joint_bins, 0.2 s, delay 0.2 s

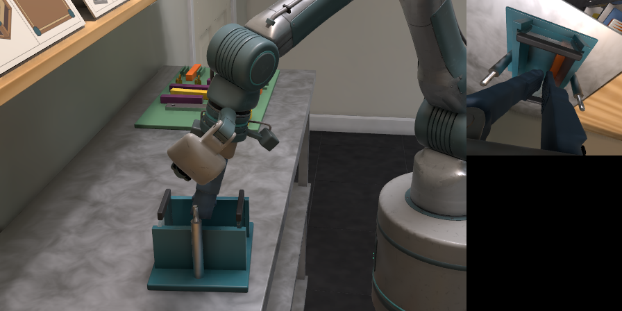R joints -66 24 88 -14 58 50, 323 536 94, 26 8 -96, -37 93 -2, 4. Torso joints 16. Base. Camera -118 1296 574, 41 -81 -41, -90 -44 -2

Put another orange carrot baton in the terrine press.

132 123 125 131 140 123 19 128 128 128 128
